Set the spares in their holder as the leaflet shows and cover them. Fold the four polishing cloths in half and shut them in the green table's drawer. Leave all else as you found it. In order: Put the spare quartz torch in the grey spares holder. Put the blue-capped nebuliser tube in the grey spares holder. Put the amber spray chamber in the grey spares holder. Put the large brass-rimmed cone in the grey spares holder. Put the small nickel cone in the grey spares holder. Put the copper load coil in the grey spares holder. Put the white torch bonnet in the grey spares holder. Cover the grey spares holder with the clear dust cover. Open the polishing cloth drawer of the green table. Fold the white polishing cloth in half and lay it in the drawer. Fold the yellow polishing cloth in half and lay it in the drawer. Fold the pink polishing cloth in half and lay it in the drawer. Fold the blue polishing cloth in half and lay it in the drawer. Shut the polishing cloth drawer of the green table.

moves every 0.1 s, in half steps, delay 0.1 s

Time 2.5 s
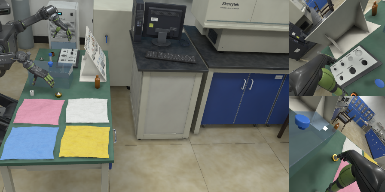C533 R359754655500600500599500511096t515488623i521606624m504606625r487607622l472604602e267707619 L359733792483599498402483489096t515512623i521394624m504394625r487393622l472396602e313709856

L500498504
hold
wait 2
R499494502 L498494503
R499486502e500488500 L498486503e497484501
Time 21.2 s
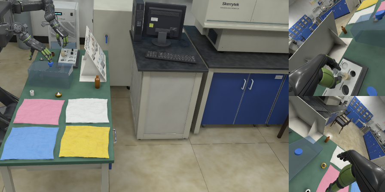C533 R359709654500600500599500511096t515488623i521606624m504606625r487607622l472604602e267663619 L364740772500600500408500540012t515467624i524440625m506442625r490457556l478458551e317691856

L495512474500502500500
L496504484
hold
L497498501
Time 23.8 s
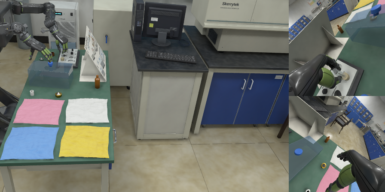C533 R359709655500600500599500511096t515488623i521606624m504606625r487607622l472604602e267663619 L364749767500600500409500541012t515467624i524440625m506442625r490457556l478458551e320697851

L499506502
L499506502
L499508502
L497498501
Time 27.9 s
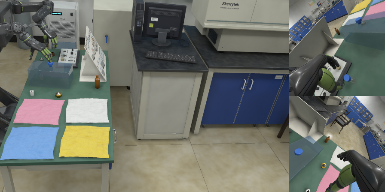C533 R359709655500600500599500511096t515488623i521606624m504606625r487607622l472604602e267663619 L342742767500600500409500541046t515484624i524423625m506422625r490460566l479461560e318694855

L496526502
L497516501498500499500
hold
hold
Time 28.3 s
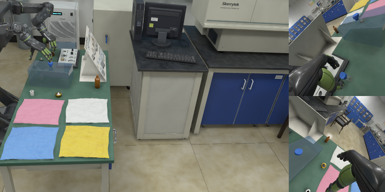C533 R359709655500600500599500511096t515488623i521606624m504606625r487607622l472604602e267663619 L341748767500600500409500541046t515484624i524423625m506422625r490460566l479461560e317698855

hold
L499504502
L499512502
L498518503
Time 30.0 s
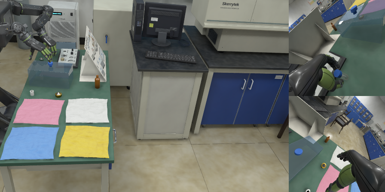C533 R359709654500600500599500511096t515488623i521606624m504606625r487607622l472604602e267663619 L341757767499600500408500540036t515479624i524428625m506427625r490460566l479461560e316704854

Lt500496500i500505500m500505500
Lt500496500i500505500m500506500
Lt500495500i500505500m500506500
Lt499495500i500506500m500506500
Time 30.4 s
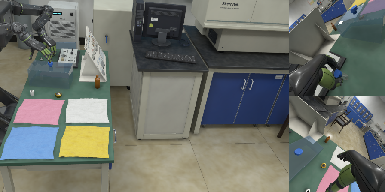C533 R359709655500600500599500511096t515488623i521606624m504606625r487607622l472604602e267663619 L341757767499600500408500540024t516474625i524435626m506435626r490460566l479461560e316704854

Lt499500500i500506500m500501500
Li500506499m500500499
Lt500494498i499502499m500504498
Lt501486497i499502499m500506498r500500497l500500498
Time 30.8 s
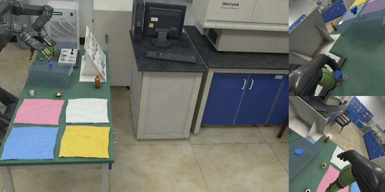C533 R359709654500600500599500511096t515488623i521606624m504606625r487607622l472604602e267663619 L341757767500600500408500540021t515475625i524440626m506437625r490460566l479461560e316704854

Lt502486497i499502499m500506498l501500497
Li499504498r500500497
Li499505498m500507497r500500497l501499497
Li499506498r500500497
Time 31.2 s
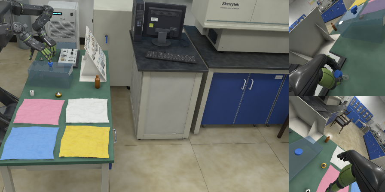C533 R359709655500600500599500511096t515488623i521606624m504606625r487607622l472604602e267663619 L341757767499600500408500540019t516472624i524439625m506437626r490460563l479461557e316704854

Lt500488497r500500497l500500498
Lr500500497l500500498
Ll500500498
Lt500487497r500499497l500499498
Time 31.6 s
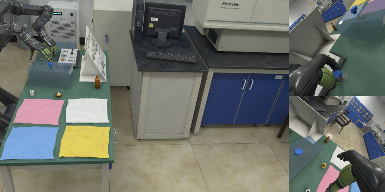C533 R359709655500600500599500511096t515488623i521606624m504606625r487607622l472604602e267663619 L341757767499600500408500540019t516472625i524439625m507437625r490460559l479460554e316704854

Lm499507497l500499498
L498490503m499508497
L498482503t500486496r499499499l500499499
L498470503
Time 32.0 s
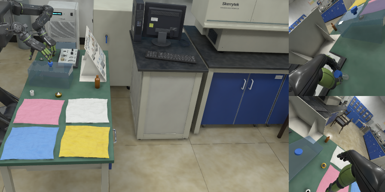C533 R359709655500600500599500511096t515488623i521606624m504606625r487607622l472604602e267663619 L341756767499600500408500540018t516472625i524439625m506437625r490459557l478459551e316704855

L498460503e506470501
L497456512t500486496i499506498r500498499
L500456523
L504466537501498498500t500485496i499507498
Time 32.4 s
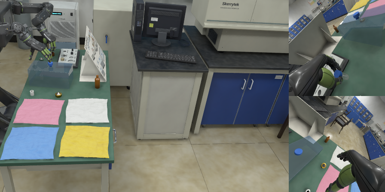C533 R359709654500600500599500511096t515488623i521606624m504606625r487607622l472604602e267663619 L341748769500600500408500540018t516471625i524439625m506437625r490457556l478458551e316698856

L508478546m500509497
L510484550500498500500
L514488552500498500500
L515492553500498500500
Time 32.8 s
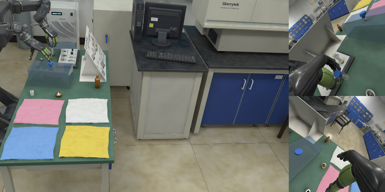C533 R359709655500600500599500511096t515488623i521606624m504606625r487607622l472604602e267663619 L343743778500600500408500539018t516471625i524439625m506437626r490457556l478458551e309694864

L515494553500496500500
L518496552
L522500550500496500500
L526500547501494498500e471488518
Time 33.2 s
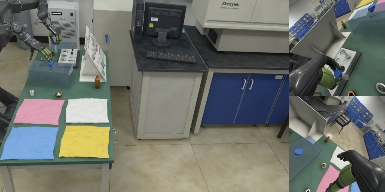C533 R359709655500600500599500511096t515488623i521606624m504606625r487607622l472604602e267663619 L347742790500600500407500537018t516471625i524439625m506437626r490457556l478458551e300693871

L527500546
L528502547500496500500
L529504545500496500500
L528504539500496500500
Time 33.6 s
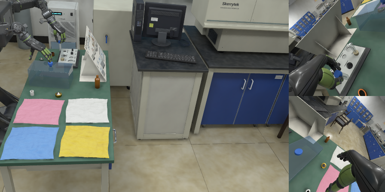C533 R359709655500600500599500511096t515488623i521606624m504606625r487607622l472604602e267663619 L353743798500600500406500534018t516471625i524439625m506437626r490457556l478458551e293691875

L522506534
L515510522
L510510515
L505506507
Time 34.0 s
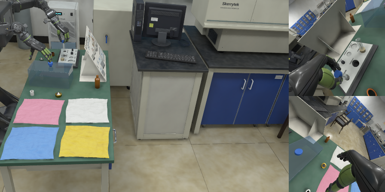C533 R359709655500600500599500511096t515488623i521606624m504606625r487607622l472604602e267663619 L358745806500600500405500532018t516471625i524439625m506437626r490457556l478458551e290691876

hold
hold
L497498501
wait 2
L499500502
L502502501
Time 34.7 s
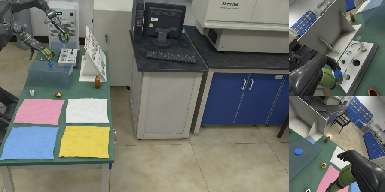C533 R359709655500600500599500511096t515488623i521606624m504606625r487607622l472604602e267663619 L359746806500600500405500532018t516471625i524439625m506437626r490457556l478458551e290691876

L502504501
L501506503
L499506502
L497506501
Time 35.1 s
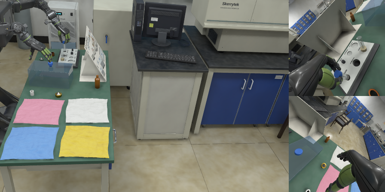C533 R359709655500600500599500511096t515488623i521606624m504606625r487607622l472604602e267663619 L359747806500600500405500532018t516471625i524439625m506437626r490457556l478458551e290692876

L497508501
L499508502
L499508502
L499506502
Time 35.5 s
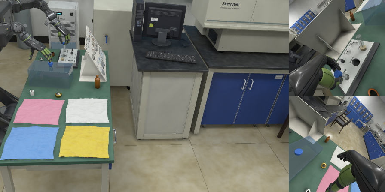C533 R359709655500600500599500511096t515488623i521606624m504606625r487607622l472604602e267663619 L359749806500600500405500532018t516471625i524439625m506437626r490457556l478458551e290693876

L500506500
L498506499t499485496i499506499m500510496
L497508501
L499508502
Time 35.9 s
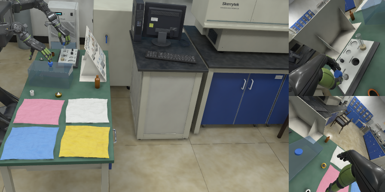C533 R359709655500600500599500511096t515488623i521606624m504606625r487607622l472604602e267663619 L359751806500600500405500532018t515471625i524439625m506437626r490457556l478458551e291694876

L499506502
L499506502
L499508502
L499508502
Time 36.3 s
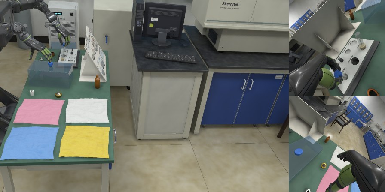C533 R359709655500600500599500511096t515488623i521606624m504606625r487607622l472604602e267663619 L359753806500600500405500532018t515472625i524440626m506437626r490457556l478458551e291694876

L497506501
L497508501
L499498502
hold
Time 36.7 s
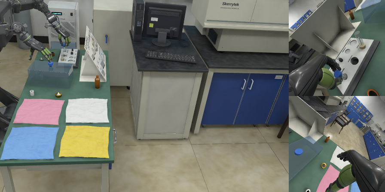C533 R359709655500600500599500511096t515488623i521606624m504606625r487607622l472604602e267663619 L359754806501600500405501532018t515472625i524440626m506437626r490457556l478458551e291695876

hold
hold
hold
hold
Lt500490497i499504498m500507497
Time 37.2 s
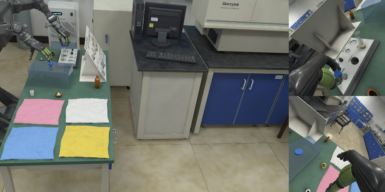C533 R359709655500600500599500511096t515488623i521606624m504606625r487607622l472604602e267663619 L359754806500600500405500532018t515472625i524440626m506437626r490457556l478458551e291695876

Lt500498500i500501500m500502500
Lt500501500i500498500m500498500
Lt500503500i500496500m500496500
L497500501t500506500i500491500m500493500r500501501l500500501
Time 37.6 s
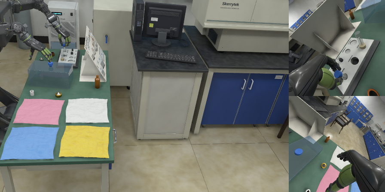C533 R359709655500600500599500511096t515488623i521606624m504606625r487607622l472604602e267663619 L359753806500600500405500532021t515473625i524438626m506436626r490457556l478458551e291695876

Lt500514499i500483499m500486499r500502504l501502503
Lt500509500i500487500m500489500l501503504
Lt500504500i499493500r500501506l500501504
Lm500499500r500501505l500501502
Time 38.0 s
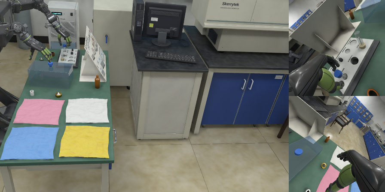C533 R359709655500600500599500511096t515488623i521606624m504606625r487607622l472604602e267663619 L359754806500600500405500532047t515485625i524422625m506423626r490459560l479461554e291695876

Li500501500r500501504l500500502
Lr500500502
Lr500500502l500500503
Ll501500502
hold
Ll501500501
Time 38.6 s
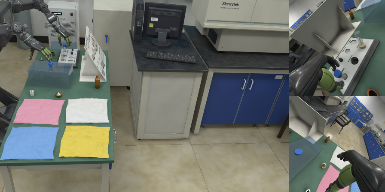C533 R359709655500600500599500511096t515488623i521606624m504606625r487607622l472604602e267663619 L359754806500600500405500532046t515484625i524423626m506423625r490460566l479461559e291695876

L499494502
L499484502l500500501
L499470502
L499456502
L495448504
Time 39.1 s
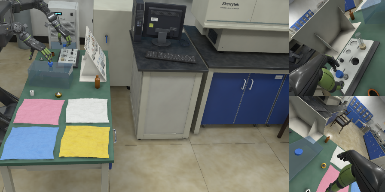C533 R359709655500600500599500511096t515488623i521606624m504606625r487607622l472604602e267663619 L359751806500600500405500532046t515484625i524423626m506423625r490460566l479461560e291694876

L488450512
L479456520
L472464528
L469470533
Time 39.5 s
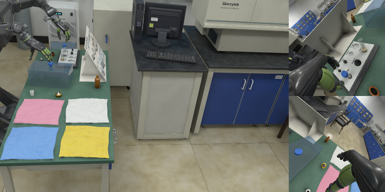C533 R359709655500600500599500511096t515488623i521606624m504606625r487607622l472604602e267663619 L357740809500600500405500532046t515484625i524423626m506423625r490460566l479461560e287690878

L473480531
L479488520
L489494510
hold
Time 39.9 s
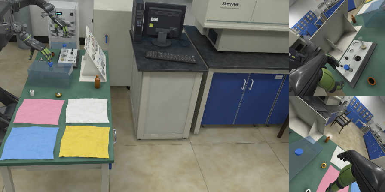C533 R359709655500600500599500511096t515488623i521606624m504606625r487607622l472604602e267663619 L352736814501600500405501532046t515484625i524423626m506423625r490460566l479461560e279688881

hold
hold
hold
B500500502
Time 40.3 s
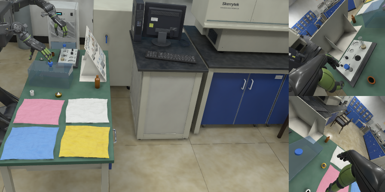C533 R359709655500600500599500511096t515488623i521606624m504606625r487607622l472604602e267663619 L351735815500600500405500532046t515484625i524423626m506423625r490460566l479461560e278688881

B502500513
B505500531
B507500548
B508500556
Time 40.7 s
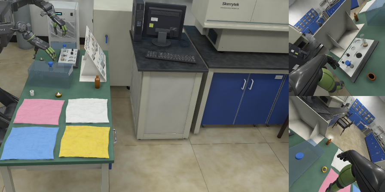C533 R366708661501600500599499517096t515488623i521606624m504606625r487607622l472604602e273663620 L348735821501600500403500526046t515484625i524423626m506423625r490460566l479461560e273688882

B508501557
B508501551
B506500537
B502500519
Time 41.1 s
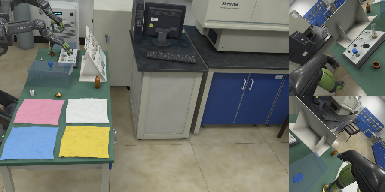C533 R383709682500600500594500533096t515488623i521606624m504606625r487607622l472604602e298663626 L339736836500600500400500510046t515484625i524423626m506423625r490460566l479461560e254688884

hold
hold
hold
hold
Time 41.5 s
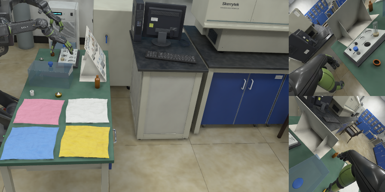C533 R383708684501600500594500535096t515488623i521606624m504606625r487607622l472604602e302663628 L337735837501600500400501508046t515484625i524423626m506423625r490460566l479461560e250688884

hold
hold
hold
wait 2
Rr500497501
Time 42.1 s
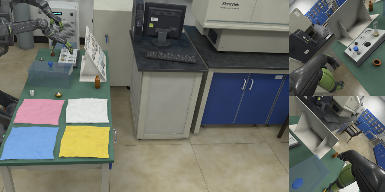C533 R384709684500600500594500535096t515488623i521606624m504606625r487607622l472604602e302663627 L337735838500600500400500508046t515484625i524423626m506423625r490460566l479461560e250688884

Ri501500500m501500500r500476499l501488505
Ri502500500m502500500r501442481l505457504
Ri502500500r502441455l507438480
Rr503465451l505452456
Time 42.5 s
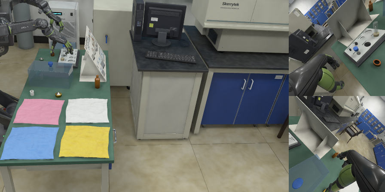C533 R384709684500600500594500535096t515488623i523605624m505606625r488560612l475572609e302663627 L337735838500600500400500508046t515484625i524423626m506423625r490460566l479461560e250688884

Rl502481460
Rl501499477
Rl501500495
R502498501t500502501i500499501m500498500r500500496l500500496
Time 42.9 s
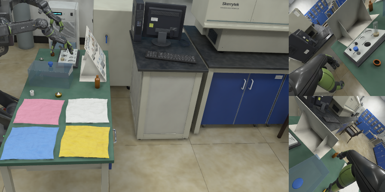C533 R384709684500600500594500535096t515488623i523606624m506606625r490540570l479539562e302663627 L337735838500600500400500508046t515484625i524423626m506423625r490460566l479461560e250688884

R509502496500496500500r500501496l500500498
R520506493500494500500t500501500i500497501m500499500r500500497l500501498
R533508491500492500500t500501500m500498500r500500499
R543512490500488500500t500504501m500499500
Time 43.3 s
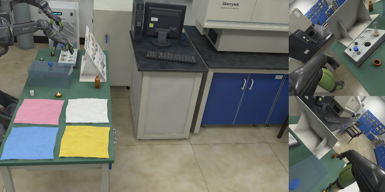C533 R387710683500600500593500538096t515490623i523602626m506605625r490540566l479539560e304665627 L337735838500600500400500508046t515484625i524423626m506423625r490460566l479461560e250688884

R551516488500484500500t500510502i500498500m500496500r500500499l500500499
R557518489500484500500t500504501i501498500m500495500r499500500
R561522491500484500500i501499499r499500500
R560524493500486500500t500501499i501503498m500496500r500500501
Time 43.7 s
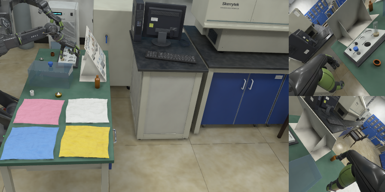C533 R399713681500600500588500548086t515496625i523596627m506600625r490540566l479539559e315679628 L337735838500600500400500508046t515484625i524423626m506423625r490460566l479461560e250688884

R558524499500488500500i500504498
R556522503498488499500t500504500i500499498m501496500
R556524507498488499500t500507501i500503499m500495500r500500499
R555522509498488499500t500502500i500507498m500499500
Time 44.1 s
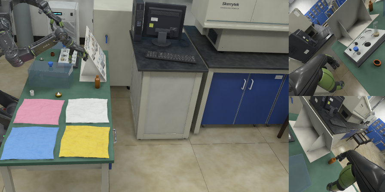C533 R412719680499600500583500556081t515499624i523594627m506596625r490540567l478539559e330702637 L338736838500600500400500508046t515484625i524423626m506423625r490460566l479461560e250688884

R554522511498490499500t500502500i500500499m500498500l500500501
R556522512499490497500i500493500m500499500
R555524516499490497500t500510501i500496501m500493500r500500499l501500499
R553526520498492499500t500504500i500498499m500495500r500500501l501500500
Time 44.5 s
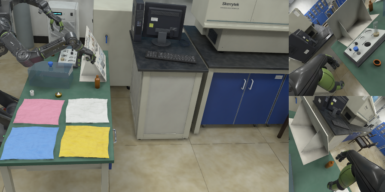C533 R424724682499600500578500562077t515502625i523595626m506593625r490540566l478539560e341707648 L338736838500600500400500508046t515484625i524423626m506423625r490460566l479461560e250688884

R551528520498494499500r500500501
R545530522501496498500t499500499i500493499m500498500
R537538524501496498500t500505500i500500501m500495500r500500499
R528544523t500499500i501500500m500499500r500501500
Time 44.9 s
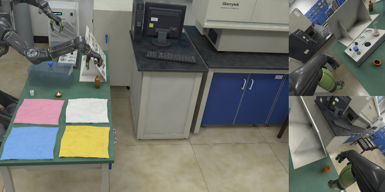C533 R436731687499600501574500567066t515507625i523590625m506587625r490540566l479539560e350708659 L338736838500600500400500508046t515484625i524423626m506423625r490460566l479461560e250688884

R518544520t500504500i500497500m500498500
R509540517t500513499i500490499m500494499r500500497l500500498
R504530514t500500499i500496500m500499500r500499500l499500500
R500518507t500496500i500499500m500502500r500500501l500500501
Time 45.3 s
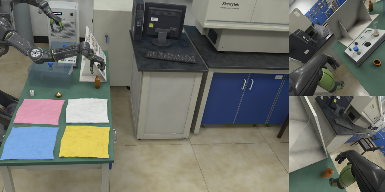C533 R441741692500600500574500567052t515516624i524584625m506582625r490540565l479539559e352710665 L338736838500600500400500508046t515484625i524423626m506423625r490460566l479461560e250688884

R498506503l500500501
R499500502t500497500
hold
hold
hold
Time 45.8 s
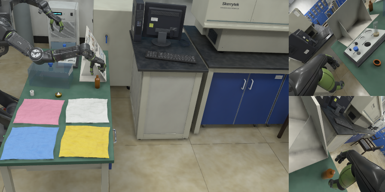C533 R441743692500600500574500567062t515508624i524585626m506585625r490540566l478539560e352711666 L337736838500600500400500508046t515484625i524423626m506423625r490460566l479461560e250688884

hold
R496494500
hold
R496496500
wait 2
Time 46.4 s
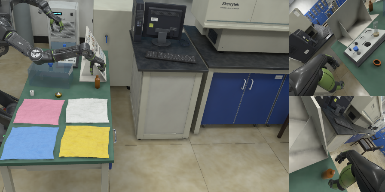C533 R441743692500600500574500567062t515508624i524585626m506585625r490540566l478539560e352711666 L337736838500600500400500508046t515484625i524423626m506423625r490460566l479461560e250688884

hold
R501506498
R505516496498500499500
R506526494
R504534493
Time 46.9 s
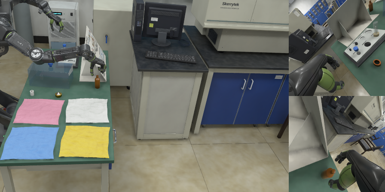C533 R442745691500600500574500567062t515508624i524585626m506585625r490540566l478539560e352712666 L337736838500600500400500508046t515484625i524423626m506423625r490460566l479461560e250688884

R502538497
R498538499
R498538499
R498536499
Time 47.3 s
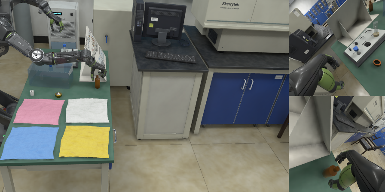C533 R443754691500600500574500567062t515508624i524585626m506585625r490540566l478539560e352714668 L338736838500600500400500508046t515484625i524423626m506423625r490460566l479461560e250688884

R497530501
R497522501
R497510501
hold
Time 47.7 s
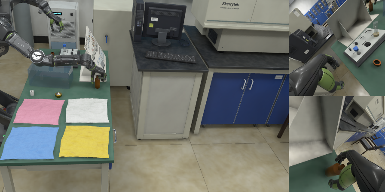C533 R443761691500600500574500567062t515508624i524585626m506585625r490540566l478539560e352716669 L338736838500600500400500508046t515484625i524423626m506423625r490460566l479461560e250688884

hold
Rt500506500i500496500m500495500
hold
Rt500505500i500496500m500495500
Rt500504500i500495500m500495500
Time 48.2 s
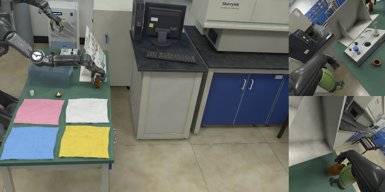C533 R443761691500600500574500567054t515513624i524582626m506582625r490540566l478539560e352717669 L337736838500600500400500508046t515484625i524423626m506423625r490460566l479461560e250688884

Rt500504500i500495500m500495500
Rt500504500i500495500m500495500
Rt500504500i500495500m500495500
Rt500504500i500494500m500495500
